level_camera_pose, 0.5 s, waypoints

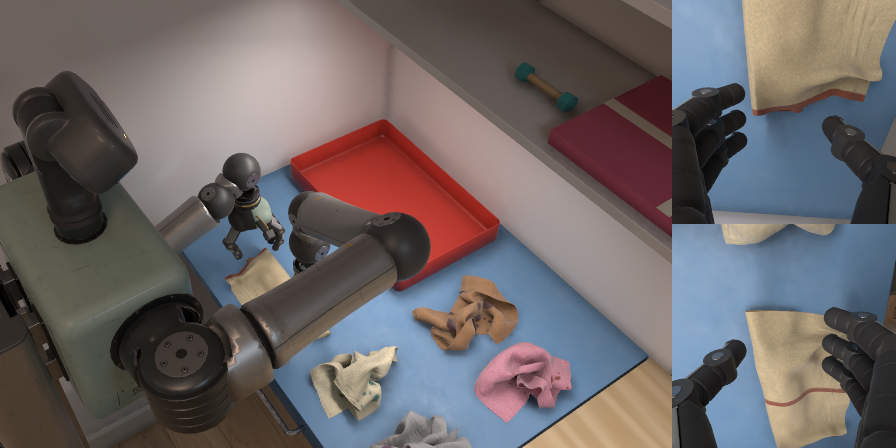R -47 1285 947, -2 100 -1, -86 -2 -51, 63, tips 0 -41 145, 23 40 147, 0 39 146, -23 40 147. L -175 1289 1153, 4 100 4, -86 6 -51, 63, tips 0 41 145, 23 -39 147, 0 -39 147, -23 -39 147. Base. Camera 1349, 0 73 69, 100 -1 0
R488821487498600499414498449063t500500500i500500500m500500500r500500500 L456822538504600504414506449063t500500500i500500500m500500500r500500500 B500500500

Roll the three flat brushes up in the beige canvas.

R489832488499600500414499448064m500501500 L458832539499600500415499447063
